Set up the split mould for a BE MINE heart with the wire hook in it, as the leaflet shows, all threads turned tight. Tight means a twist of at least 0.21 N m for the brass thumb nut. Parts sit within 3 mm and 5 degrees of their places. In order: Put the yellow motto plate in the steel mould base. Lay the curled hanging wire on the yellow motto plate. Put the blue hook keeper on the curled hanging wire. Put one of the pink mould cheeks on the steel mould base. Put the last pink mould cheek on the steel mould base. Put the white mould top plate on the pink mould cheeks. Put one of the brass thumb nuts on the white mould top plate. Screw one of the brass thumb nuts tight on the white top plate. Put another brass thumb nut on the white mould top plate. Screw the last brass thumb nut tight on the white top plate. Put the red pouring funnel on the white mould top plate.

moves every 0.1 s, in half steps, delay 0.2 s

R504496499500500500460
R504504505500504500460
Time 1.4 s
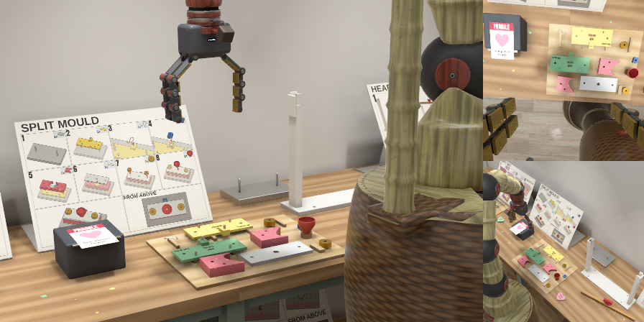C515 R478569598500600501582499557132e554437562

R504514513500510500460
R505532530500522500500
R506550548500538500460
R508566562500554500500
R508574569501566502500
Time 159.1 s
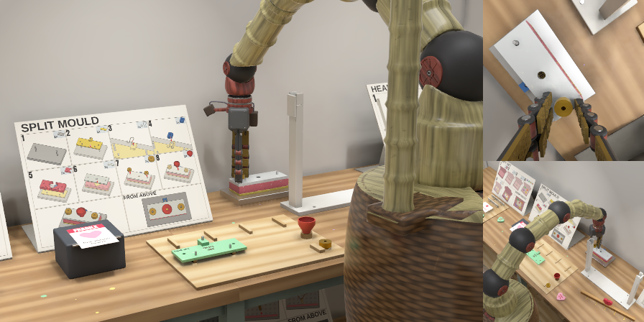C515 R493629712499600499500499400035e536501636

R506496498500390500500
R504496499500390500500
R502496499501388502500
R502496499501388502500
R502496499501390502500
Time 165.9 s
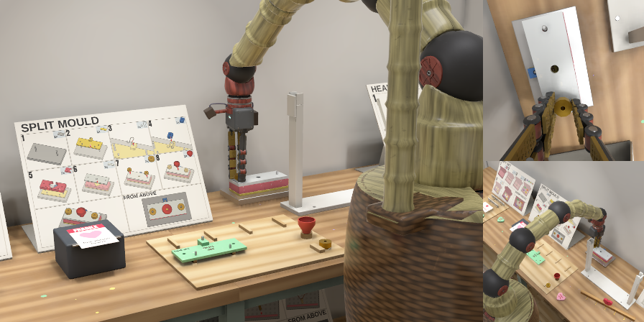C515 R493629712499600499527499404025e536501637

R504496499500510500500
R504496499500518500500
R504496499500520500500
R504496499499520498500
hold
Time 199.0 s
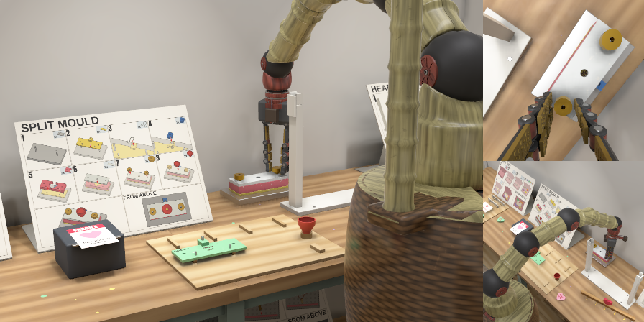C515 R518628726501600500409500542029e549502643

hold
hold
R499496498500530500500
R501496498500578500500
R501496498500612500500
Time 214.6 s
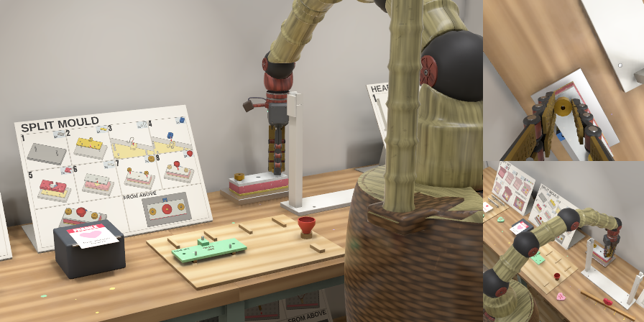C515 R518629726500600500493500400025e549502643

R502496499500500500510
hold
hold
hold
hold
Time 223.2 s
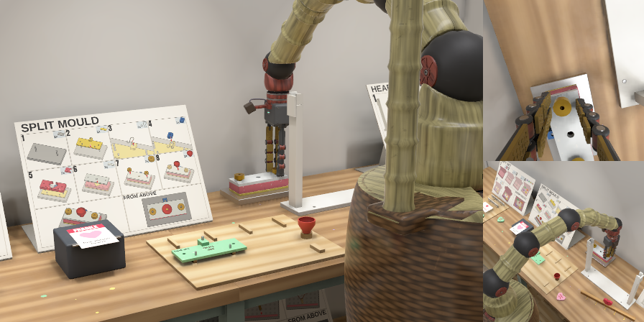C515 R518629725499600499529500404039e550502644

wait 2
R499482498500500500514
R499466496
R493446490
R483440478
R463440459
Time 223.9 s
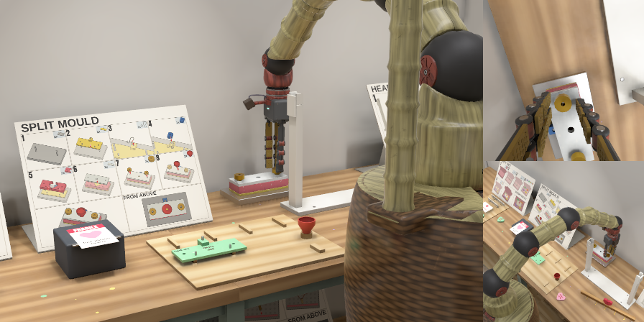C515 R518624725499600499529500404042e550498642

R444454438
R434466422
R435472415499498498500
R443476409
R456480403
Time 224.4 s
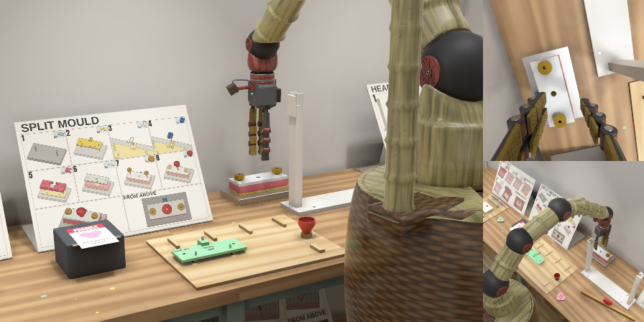C515 R504613710499600500529500404053e543486632

R477486396
R497490394
R518496394498498501500
R536500397
R548502402
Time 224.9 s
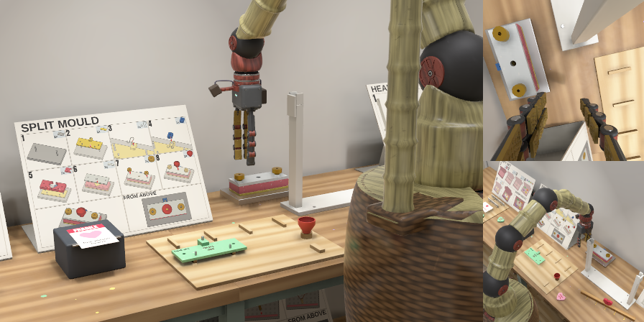C515 R499611683499600500530501405053e541472617

R558504407499498498500
R563506410
R565508411
R566510413
R566512413
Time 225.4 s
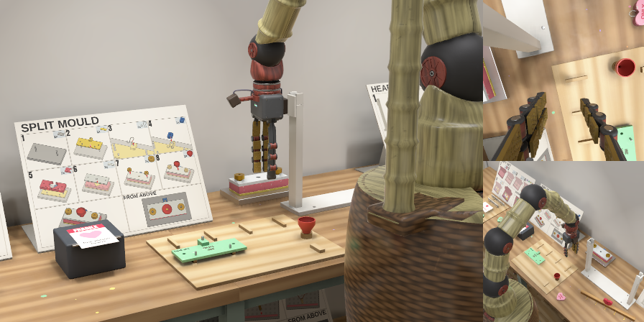C515 R512613659500600501532501405053e548462604

R564518416498498499500
R561524419
R551536434
R536542454
R522540475
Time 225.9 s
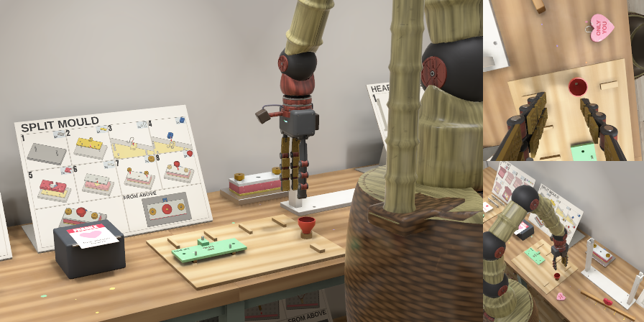C515 R527619638500600500532500405053e553458598

R509532489
R503516497
hold
hold
hold
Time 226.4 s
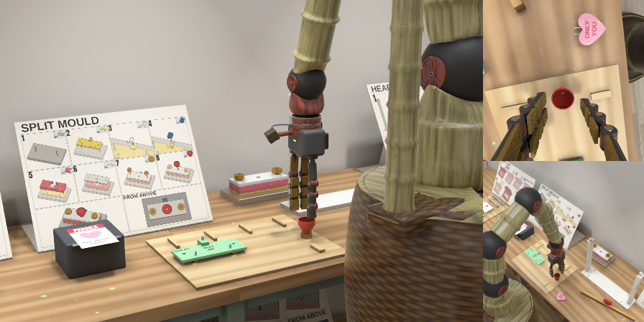C515 R530627635500600500533500405053e552462600

hold
hold
R502498501
hold
R504498501
hold
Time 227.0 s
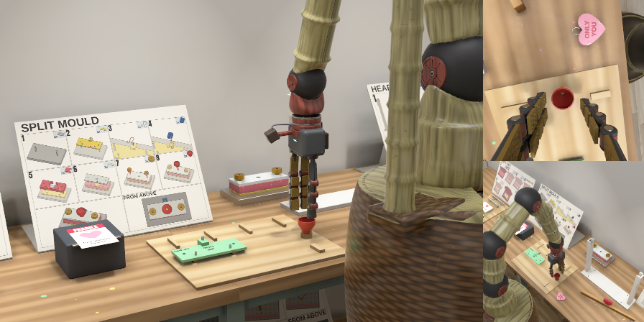C515 R530627635500600500533500405053e552462600

R502498499
hold
R502506499
R504520501502500501500
R506530500
R504530501
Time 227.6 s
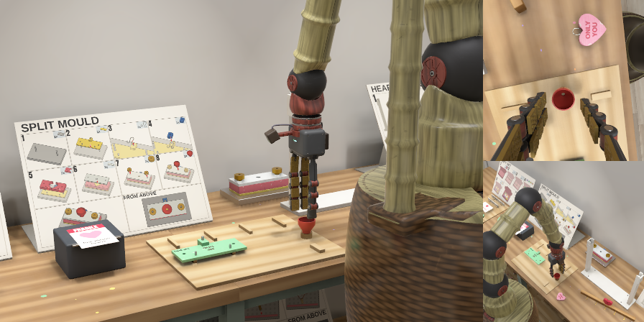C515 R530628635500600500533500405053e551464602

R502522499
hold
hold
R504496499
hold
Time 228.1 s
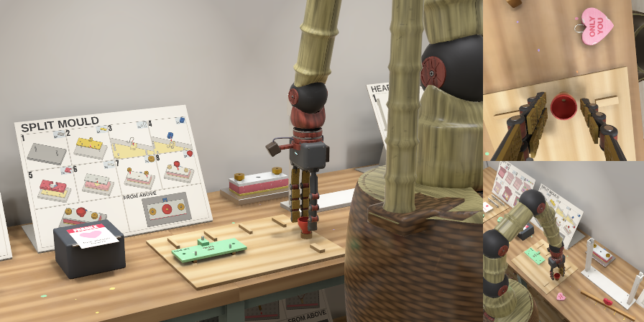C515 R530634635500600501533501405053e550467605

hold
R502498499500498500481
hold
R502496499500500500500
hold
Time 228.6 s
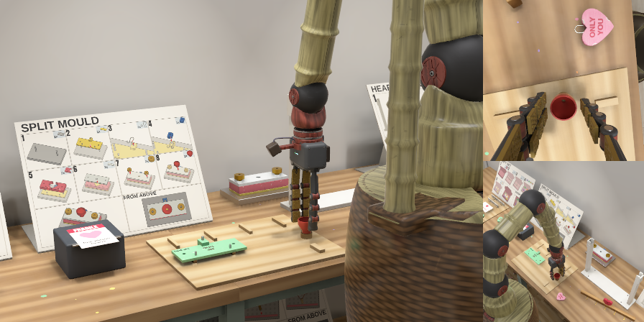C515 R530634635500600501533501406053e550467605

hold
hold
hold
hold
hold
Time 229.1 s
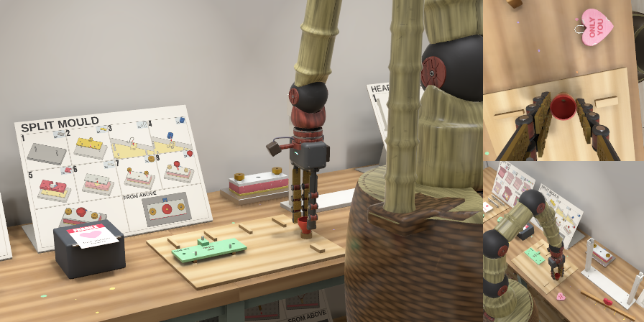C515 R530634635500600501533501406038e550467605

hold
R502482499
R499466502
R488446516
R476440532
R459442556
R447452574
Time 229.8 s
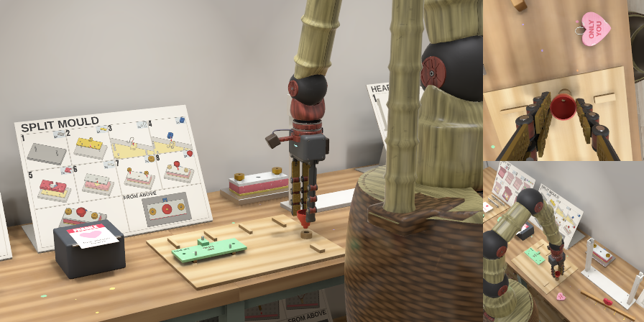C515 R529626637500600501533501406038e552462601

R439462583
R438466586
R439468583
R441470583
R443472582
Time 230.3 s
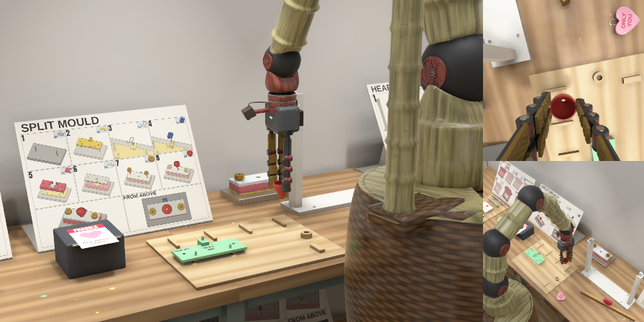C515 R514616657501600500533500406038e547464606

R444474584
R450476590501500502500
R460480596
R477484603
R493492607
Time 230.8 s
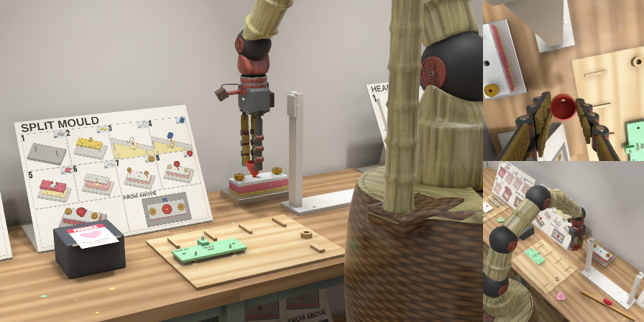C515 R500610680501600500533500406038e541472616

R512500607
R525508603
R533516596
R536526583
R528538558
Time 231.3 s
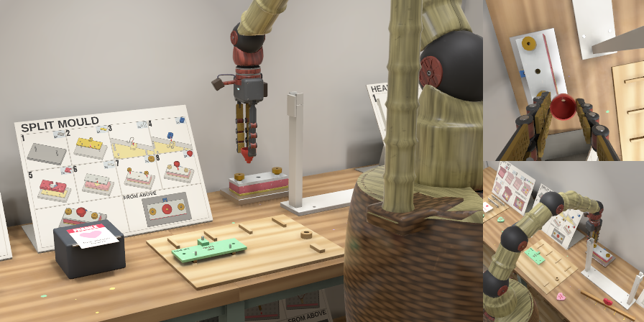C515 R501610707500600499533499406038e542486631

R518546532
R508542512
R502532501
R501514498
hold
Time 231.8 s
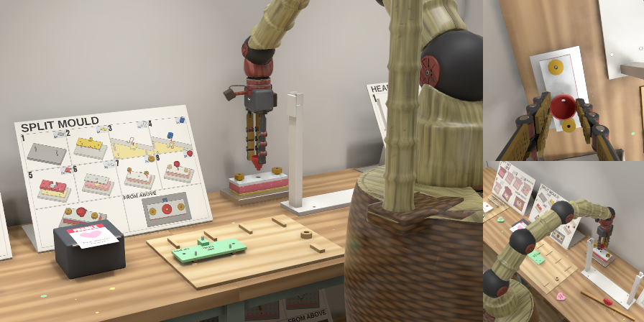C515 R506620719500600500533500405038e543496638

hold
hold
R499498498
hold
R499498496
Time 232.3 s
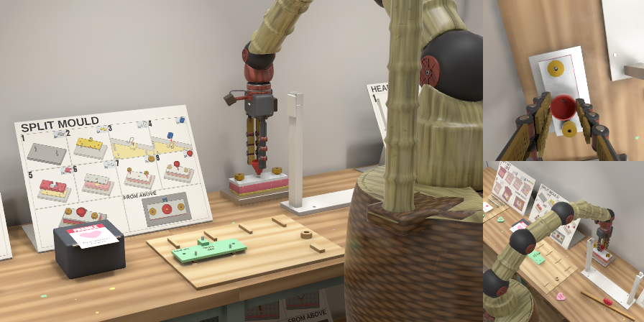C515 R506622719500600500533500405038e543497638

R499496496
hold
hold
hold
R501498498
R501502498
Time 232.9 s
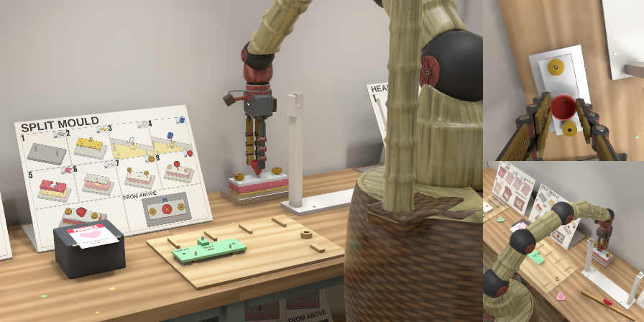C515 R505622719500600500533500406038e543497638

R503506497
R504508499
R502508499
R501506498
R501506498
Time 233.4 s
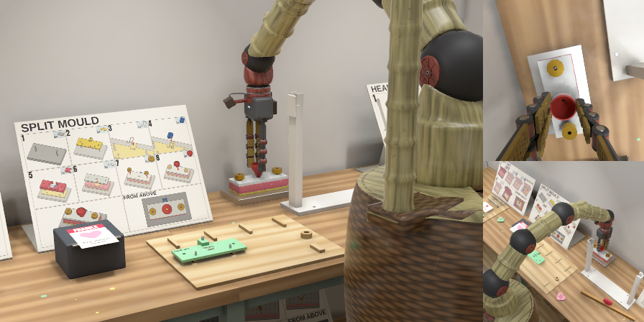C515 R506624719500600500533500406038e543498639

R501506498
R501504498
hold
hold
R501498498
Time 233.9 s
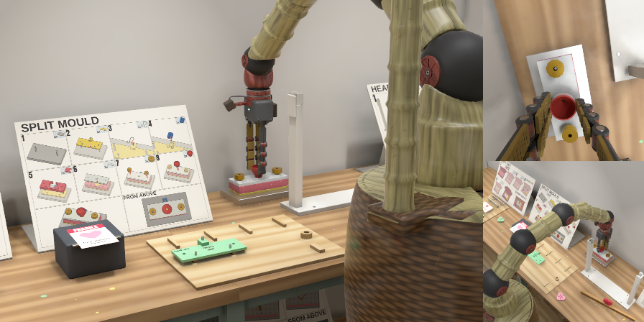C515 R506625719500600501533501405038e543499639

hold
hold
R501498498
R501496498
hold
hold
hold
R501496498500500500513
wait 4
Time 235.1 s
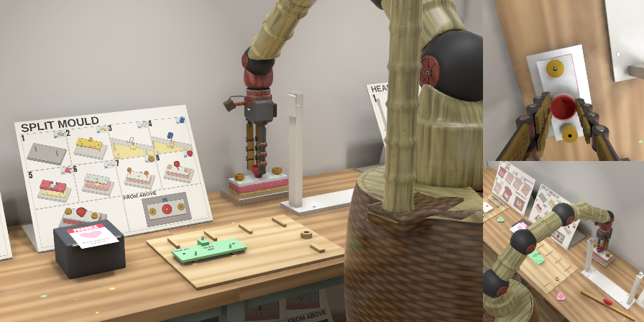C515 R506625719500600500533500406038e543499639

hold
hold
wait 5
R503496497
hold
hold
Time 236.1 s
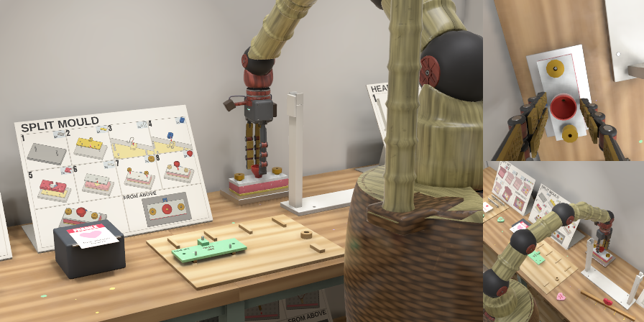C515 R506625719500600500533500406051e543499639

R502494499
R501488498
R501476498
R501454498
R501434498
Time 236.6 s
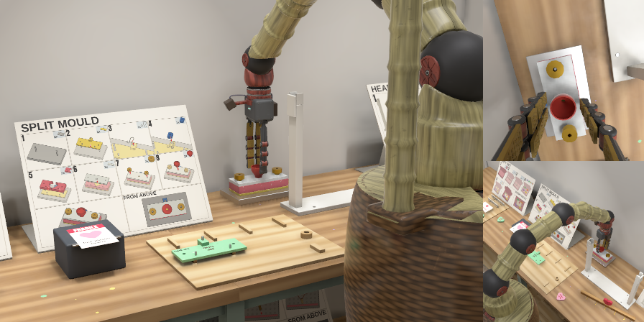C515 R506624719500600500533500406051e543497638

R503418491
R506416484
R507424481
R509438483500500500500
R508454485
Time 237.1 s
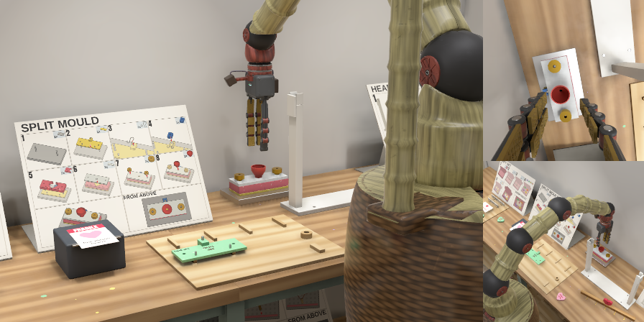C515 R507605716500600501533501405051e546485633

R507466489
R505482494
hold
hold
hold
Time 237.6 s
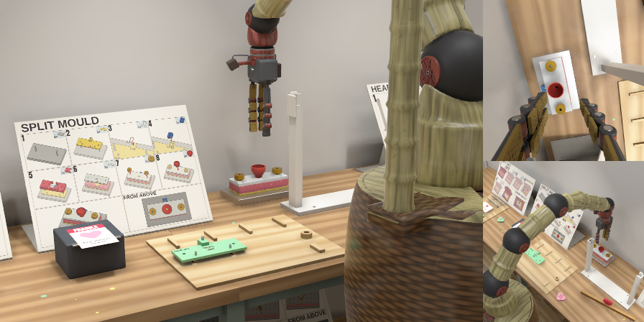C515 R508599714500600501533501405051e547480630

hold
hold
hold
hold
hold
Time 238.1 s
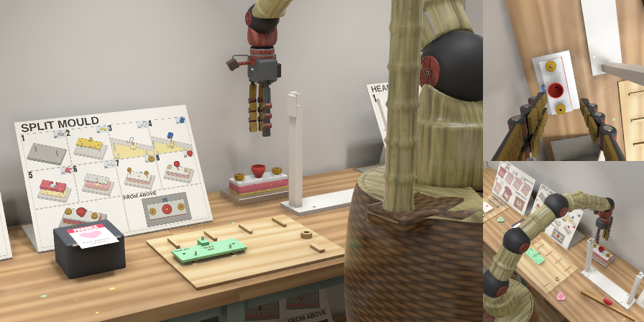C515 R508599714500600501533501405051e547480630

hold
hold
hold
hold
hold
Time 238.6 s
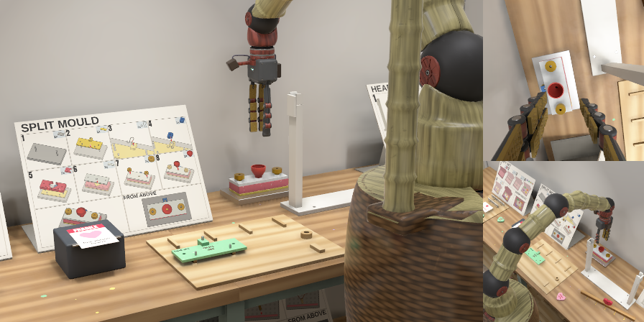C515 R508599714500600501533501405051e547480630

done
